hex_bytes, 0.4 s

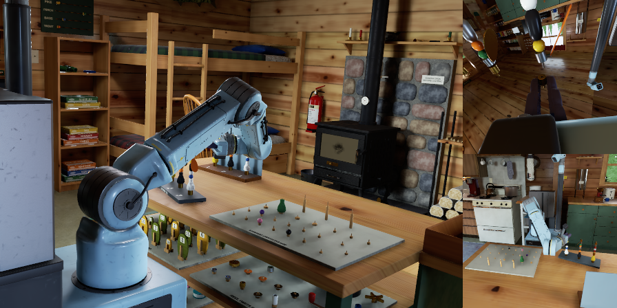R -96 259 1465, -98 0 -21, 21 0 -98, 10. Base. Camera 432, 1 19 98, 100 -6 0

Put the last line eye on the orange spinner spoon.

7FD7EA808800800800FFF800800800
